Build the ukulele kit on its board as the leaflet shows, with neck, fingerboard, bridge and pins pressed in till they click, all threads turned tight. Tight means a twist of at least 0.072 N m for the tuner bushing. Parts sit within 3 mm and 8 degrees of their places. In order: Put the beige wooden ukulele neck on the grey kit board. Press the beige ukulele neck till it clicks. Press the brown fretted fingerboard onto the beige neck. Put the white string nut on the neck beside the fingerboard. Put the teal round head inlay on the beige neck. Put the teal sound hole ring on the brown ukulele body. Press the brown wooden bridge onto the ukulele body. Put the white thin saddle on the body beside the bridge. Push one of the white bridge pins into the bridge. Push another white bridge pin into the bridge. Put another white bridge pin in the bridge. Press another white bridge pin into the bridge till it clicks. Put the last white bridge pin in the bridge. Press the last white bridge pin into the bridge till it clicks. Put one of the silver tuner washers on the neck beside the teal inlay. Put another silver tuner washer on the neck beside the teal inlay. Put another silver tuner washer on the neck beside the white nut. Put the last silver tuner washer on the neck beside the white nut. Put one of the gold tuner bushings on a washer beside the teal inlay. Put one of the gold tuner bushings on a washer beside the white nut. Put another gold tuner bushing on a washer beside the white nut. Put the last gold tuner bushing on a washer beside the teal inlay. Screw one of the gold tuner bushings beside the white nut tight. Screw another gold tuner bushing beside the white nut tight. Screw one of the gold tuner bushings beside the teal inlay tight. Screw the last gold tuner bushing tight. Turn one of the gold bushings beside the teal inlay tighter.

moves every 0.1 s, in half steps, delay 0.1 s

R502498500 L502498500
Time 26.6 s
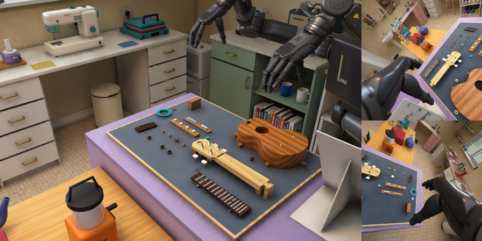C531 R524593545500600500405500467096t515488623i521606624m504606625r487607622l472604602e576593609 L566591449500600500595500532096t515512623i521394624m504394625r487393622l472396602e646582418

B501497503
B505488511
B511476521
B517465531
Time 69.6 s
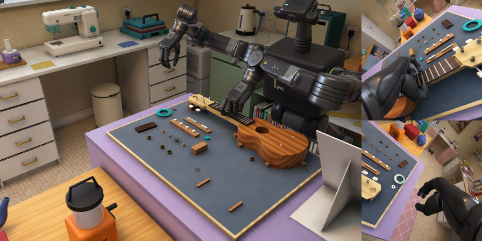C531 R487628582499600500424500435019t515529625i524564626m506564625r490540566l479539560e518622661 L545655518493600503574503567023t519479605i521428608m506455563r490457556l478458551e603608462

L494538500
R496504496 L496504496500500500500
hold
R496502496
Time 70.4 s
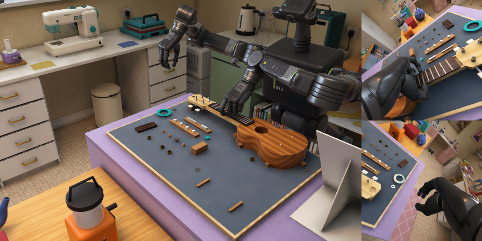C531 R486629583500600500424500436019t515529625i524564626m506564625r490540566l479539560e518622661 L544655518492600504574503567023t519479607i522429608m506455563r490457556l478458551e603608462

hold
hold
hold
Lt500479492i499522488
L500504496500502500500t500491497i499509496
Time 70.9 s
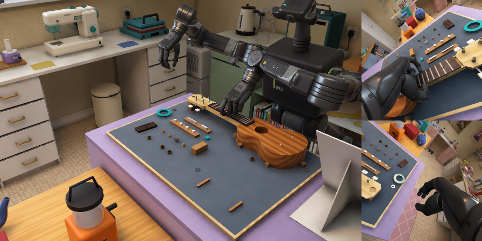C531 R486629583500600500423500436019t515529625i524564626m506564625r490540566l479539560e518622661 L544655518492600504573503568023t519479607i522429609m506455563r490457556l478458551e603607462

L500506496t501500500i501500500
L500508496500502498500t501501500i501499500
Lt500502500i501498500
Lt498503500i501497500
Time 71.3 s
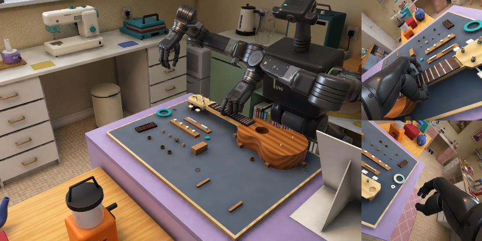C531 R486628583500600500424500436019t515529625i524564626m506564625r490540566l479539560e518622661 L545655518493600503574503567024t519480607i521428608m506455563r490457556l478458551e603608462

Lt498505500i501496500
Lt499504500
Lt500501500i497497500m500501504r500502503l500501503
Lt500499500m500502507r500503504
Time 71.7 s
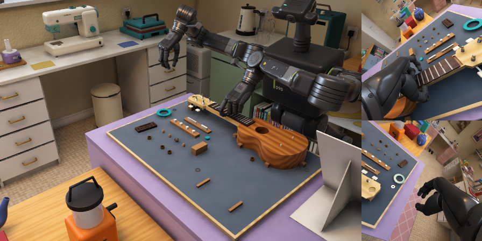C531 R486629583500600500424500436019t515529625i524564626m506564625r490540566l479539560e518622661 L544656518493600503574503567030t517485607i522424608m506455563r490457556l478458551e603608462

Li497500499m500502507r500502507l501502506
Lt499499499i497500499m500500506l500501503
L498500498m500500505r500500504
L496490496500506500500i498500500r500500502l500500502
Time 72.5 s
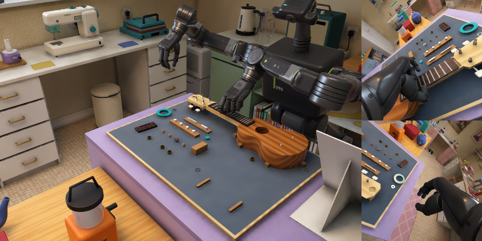C531 R486629583500600500424500436019t515529625i524564626m506564625r490540566l479539560e518622661 L542652518494600504583503556028t516483606i517423608m506457574r490460566l478461558e606609459

L451502489498584498500t500499500i500502500
L449506489498588498500t500498500e519526481
L447506491498588498500t501491498i501509497m500500498r500500498l500500499e509526487
L447508489496588500500t500498500i500501500m500500501r500500499l500501500
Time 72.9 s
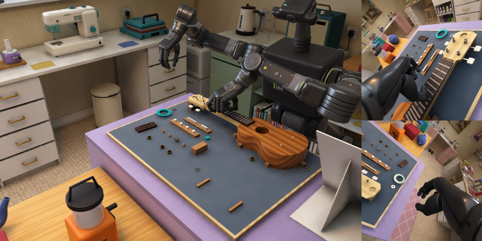C531 R486629583500600500424500436019t515529625i524564626m506564625r490540566l479539560e518622661 L533652516499600504600501504026t516481606i517425608m506457574r490460566l479461559e610615455

L449512491498588500500t501493499i501507498m500500499r500500498l500500499
L451516491498586502500t500503501i499497502m500500501r500500501l500500501
L453518490498580502500
L460524492496568502500
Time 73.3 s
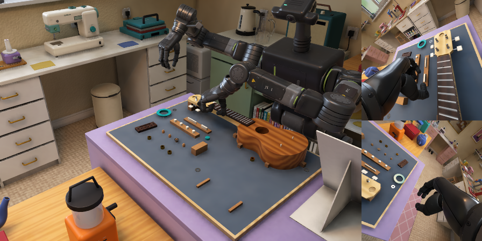C531 R486629583500600500424500436019t515529625i524564626m506564625r490540566l479539560e518622661 L524654515501600502585500448019t517477606i517429607m506457573r490460565l479461559e604625457

L470530492498554502500i500499500
L482534493498534502500
L492534494
L498524496
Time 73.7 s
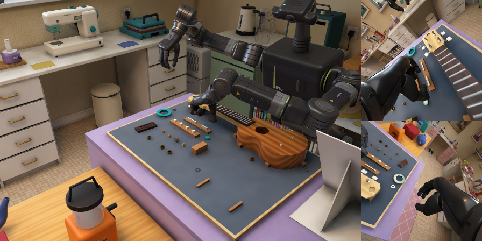C531 R486629583500600500424500436019t515529625i524564626m506564625r490540566l479539560e518622661 L519659514500600500565500424023t517480606i517427608m506457574r490460566l479461560e599630461

L498514496500500500500
hold
hold
hold
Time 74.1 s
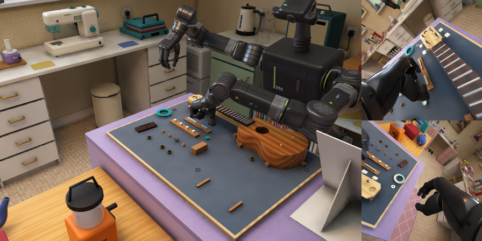C531 R486629583500600500424500436019t515529625i524564626m506564625r490540566l479539560e518622661 L519661514500600500565500424023t517480606i517427608m506457574r490460566l479461560e599631461

L498512498
L498522498500502500500
L496530498
L496528498
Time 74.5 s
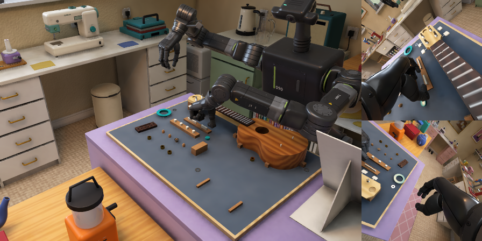C531 R486629583500600500424500436019t515529625i524564626m506564625r490540566l479539560e518622661 L519664514500600500564500423023t517480606i517427608m506457574r490460566l479461560e599632461

L496524498e504496496
L498520496
hold
Lt500497500i500503500
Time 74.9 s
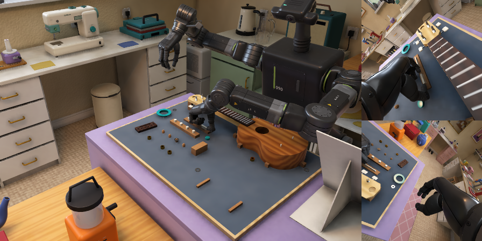C531 R486629583500600500424500436019t515529625i524564626m506564625r490540566l479539560e518622661 L518668514500600500564500423023t517480606i517427608m506457574r490460566l479461560e599633461

Lt500495500i500505500
Li501505500
Lt501497500i501505500
Lt500502500i500503500
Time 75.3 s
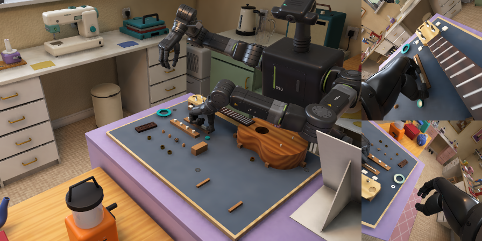C531 R486629583500600500424500436019t515529625i524564626m506564625r490540566l479539560e518622661 L518668514500600500564500423017t517476607i517432608m506457574r490460566l479461560e599634461

Lt500499499i500504498r500500499l500500499
Lt500493498i501507497m500500497r500500497l500500497
Lt501489497i502509496l501500497
Lt501490497m500500497r500500497
Lt501488496i502511496m500500497r500500497l501499498
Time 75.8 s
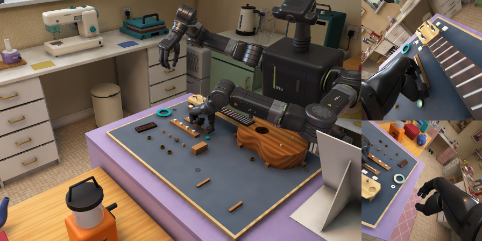C531 R486629583500600500424500436019t515529625i524564626m506564625r490540566l479539560e518622661 L518668514500600500564500423016t517476606i518433607m506457571r490460563l479461557e599634461

Lm500500497l501500498
L498500498m500500497r500500497l500500498
L498496498m500500497r500500497l500500498
L498488498
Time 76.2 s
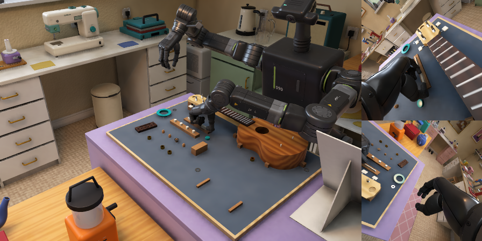C531 R486629583500600500424500436019t515529625i524564626m506564625r490540566l479539560e518622661 L518667514500600500564500423015t517475607i518433608m506457568r490460561l479460555e599634461

L498482498m500500497r500499497l500499498
L498470498
L500460498498496500500
L503450510496476500500m500499498r499499499l500499499
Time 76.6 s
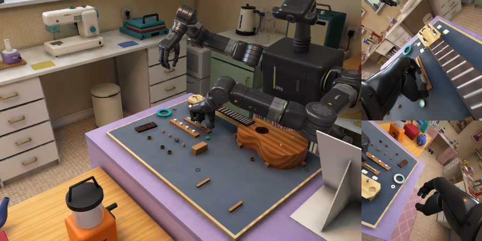C531 R486629583500600500424500436019t515529625i524564626m506564625r490540566l479539560e518622661 L518663514500600500564500423015t517475607i518433608m507457564r490459557l479459552e599631461

L507450524492454502500
L512456537490434503500
L514470543488422501500m500499500r500498499e501404516
L514480547488414499500
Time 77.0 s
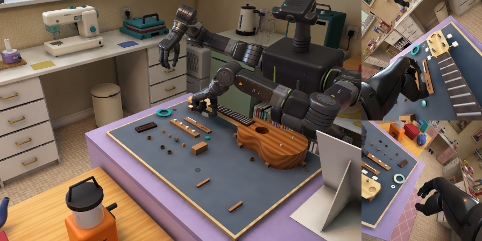C531 R486629583500600500424500436019t515529625i524564626m506564625r490540566l479539560e518622661 L520654518500600495581497442016t517475607i518433608m507456563r490458557l478459552e600622461

L514488547486412497500
L514492547488412495500
L512492545488412495500
L512492545490414493500
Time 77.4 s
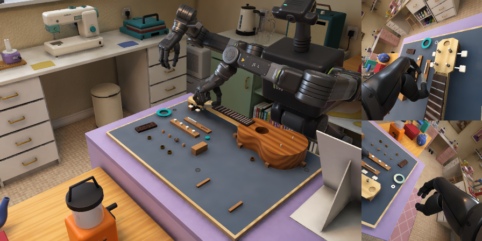C531 R486629583500600500424500436019t515529625i524564626m506564625r490540566l479539560e518622661 L524650529508599487600492504016t517475607i518433608m506455563r490457556l478458551e592603475

L512496541489422491500e456448606
L510500536493432490500e461462600
L507502528496444492500e472474582
L505510518498462494500
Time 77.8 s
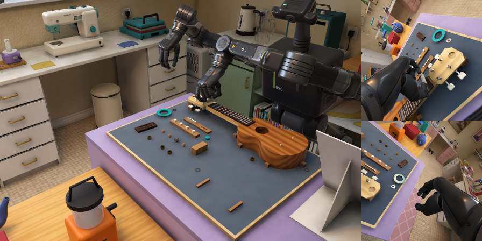C531 R486629583500600500423500436019t515529625i524564626m506564625r490540566l479539560e518622661 L526649537520597488585489552016t517475607i518433608m506455563r490457556l478458551e584597492

L504514508498478496500
L502512502
L500506500500496498500
L498504498
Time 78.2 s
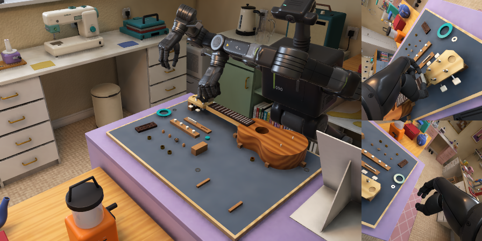C531 R486629583500600500424500436019t515529625i524564626m506564625r490540566l479539560e518622661 L527651539523597490576488564016t517475607i518433608m506455563r490457556l478458551e583598495

hold
hold
hold
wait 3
L500502498
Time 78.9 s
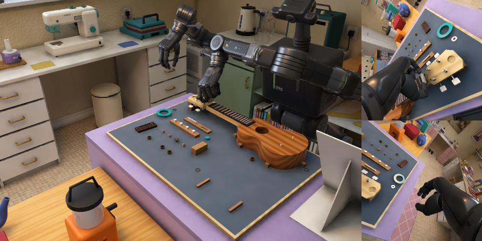C531 R486629583500600500424500436019t515529625i524564626m506564625r490540566l479539560e518622661 L527651539524597490576487564016t517475607i518433608m506455563r490457556l478458551e582598495

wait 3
L498504498
L500508498500498498500
L500510498498498496500
L500510496
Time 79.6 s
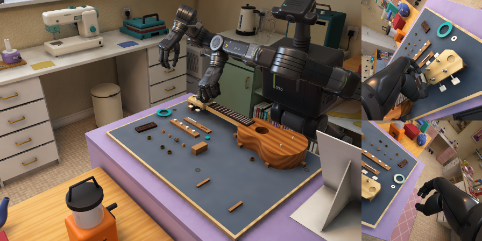C531 R486629583500600500424500436019t515529625i524564626m506564625r490540566l479539560e518622661 L527652539525596490575487565016t517475607i518433608m506455563r490457556l478458551e582598496

L500510496
L500510494
L500508494
L500506496
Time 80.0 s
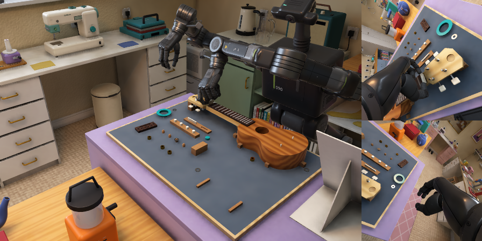C531 R486629583500600500424500436019t515529625i524564626m506564625r490540566l479539560e518622661 L528653539526596489575487565016t517475607i518433608m506455563r490457556l478458551e582599496

L500506498
hold
L498504498
hold
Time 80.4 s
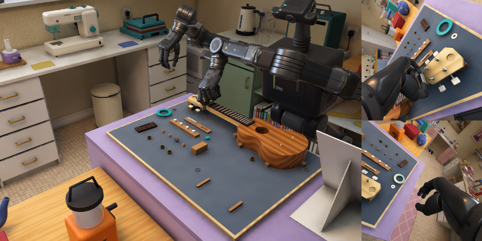C531 R486629583500600500424500436019t515529625i524564626m506564625r490540566l479539560e518622661 L528653539526596490575487565016t517475607i518433608m506455563r490457556l478458551e582599496

L496504498502500500500
L496504498504500502500
L496504496506500506500
L498504494511498509500
L500506494513498515500
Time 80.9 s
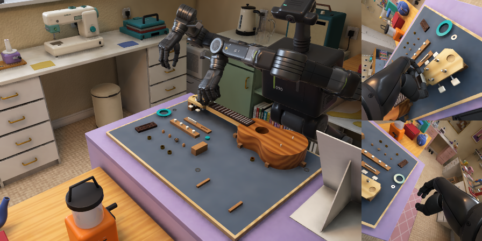C531 R486629583500600500424500436019t515529625i524564626m506564625r490540566l479539560e518622661 L527654539524597492575487565016t517475607i518433608m506455563r490457556l478458551e582599495

L502506494515498519500
L504506496513498521500
L504506496511498519500
L502506498505500516500
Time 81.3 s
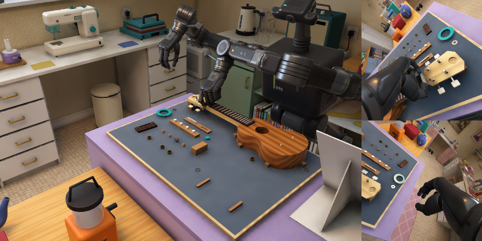C531 R486629583500600500424500436019t515529625i524564626m506564625r490540566l479539560e518622661 L527654539509600502576492565016t517475607i518433608m506455563r490457556l478458551e585601486

L502506498501500510500
L502506500496500506500
hold
L500506498
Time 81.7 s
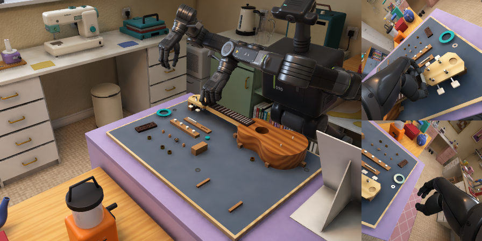C531 R486629583500600500424500436019t515529625i524564626m506564625r490540566l479539560e518622661 L527655539503600501576497565016t517475607i518433608m506455563r490457556l478458551e586600486

hold
hold
Lt501494498i501506498
Lt500499500i500501500
Lt500501500i500499500
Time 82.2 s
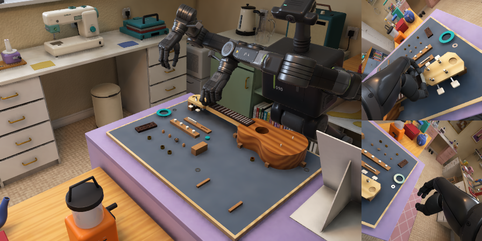C531 R486629583500600500424500436019t515529625i524564626m506564625r490540566l479539560e518622661 L527655539503600501576497565016t517475607i518433608m506455563r490457556l478458551e586600486

Lt500502500i500498500
Lt500503500i500497500
Lt499504500i499497500
Li499496501
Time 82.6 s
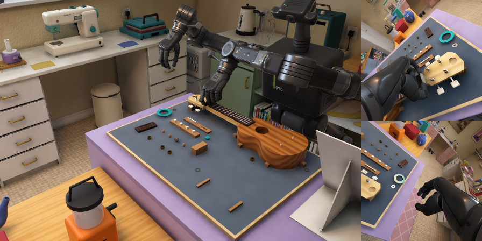C531 R486629583500600500424500436019t515529625i524564626m506564625r490540566l479539560e518622661 L527655539504600501576497565019t517477607i518432607m506455563r490457556l478458551e586600486

hold
Lt500499500i500496501
Li500496502
L498496492
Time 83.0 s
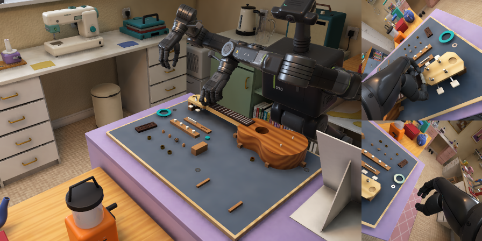C531 R486629583500600500424500436019t515529625i524564626m506564625r490540566l479539560e518622661 L527655539504600500576497565022t516479607i517430607m506455563r490457556l478458551e586600486

L497482486
L494478462m500501502r500501501l500501501e519478485
L488486429500500502500i499501499m500501505r500500503l500501504e530486462
L483502397500500504500t501495500i500506499m500501511r500503510l501502508e539494446
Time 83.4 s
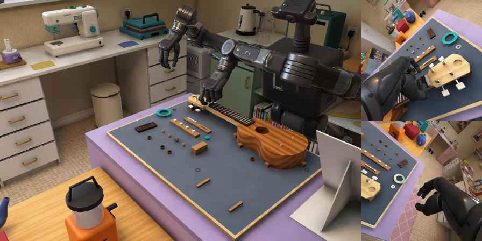C531 R486629583500600500424500436019t515529625i524564626m506564625r490540566l479539560e518622661 L527651532503600500576497565022t516478607i517427609m506456565r490458557l478459553e589599482

L478514377
L477520373500502504500
L480524381i500502500
L483528399t500503499
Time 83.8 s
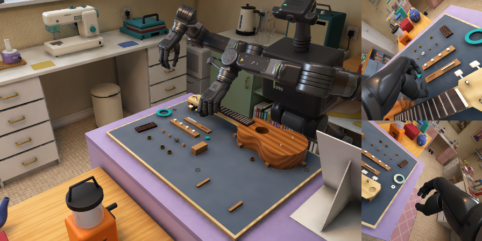C531 R486629582500600500424500436019t515529625i524564626m506564625r490540566l479539560e518622661 L523654509501600501577499564014t517473607i517433608m506456574r490460566l479461559e598603468

L486536423498500502500t500500499i501504499m500500499r500500499l500500499
L491542450i500501500m499500500r500499500l500501500
L497540478500500502500t500497500i500503499l501500500
L500528492t500499500i499498500m500500501r500500501l500500501
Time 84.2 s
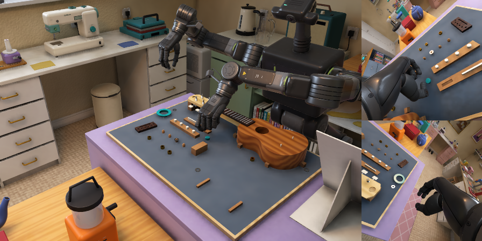C531 R486629583500600500424500436019t515529625i524564626m506564625r490540566l479539560e518622661 L521661498500600500577500564012t517473606i517435608m506456574r490459566l479461559e601608463

L500516498
Li500498500
hold
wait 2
L498514498e500488504
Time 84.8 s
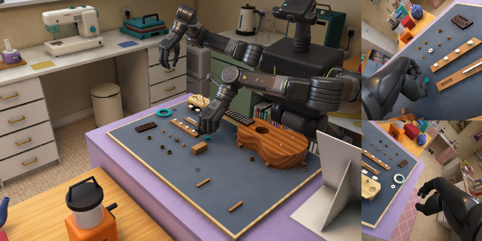C531 R486629583500600500424500436019t515529625i524564626m506564625r490540566l479539560e518622661 L521663498500600500577500564013t517472606i518433607m506456575r490460566l478461560e601609463

L498524498
L498530498
L498530498
L498526496
